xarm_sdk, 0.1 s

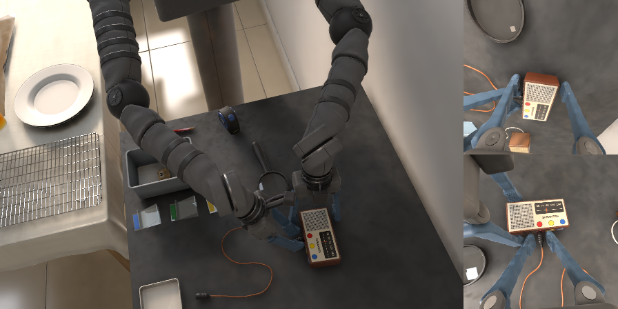R 733 -11 30, 25 51 -82, 97 -18 19, 25. L 698 57 28, 17 -3 -99, 19 98 0, 92. Camera 1077 -173 1007, -54 8 -84, 30 95 -10
right.set_servo_cartesian([733.4, -10.9, 30.4, 167.3, -32.5, 86.1])
right.set_gripper_position(169)
left.set_servo_cartesian([697.8, 56.8, 27.9, 179.9, 9.7, 169.1])
left.set_gripper_position(631)

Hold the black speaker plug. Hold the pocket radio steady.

right.set_servo_cartesian([734.4, -8.9, 25.4, 167.2, -32.4, 86.0])
left.set_servo_cartesian([698.5, 56.7, 22.5, 179.9, 9.9, 169.1])
